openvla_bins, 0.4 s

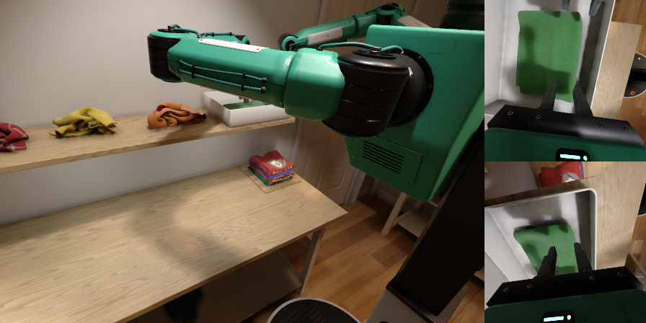R 129 -294 1064, -24 80 55, 50 59 -64, 33. L 6 -261 998, 12 68 73, 49 59 -64, 31. Base. Camera 757, 7 -86 -51

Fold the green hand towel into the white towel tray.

135 102 103 134 126 131 77 135 102 103 132 126 131 71 128 128 128
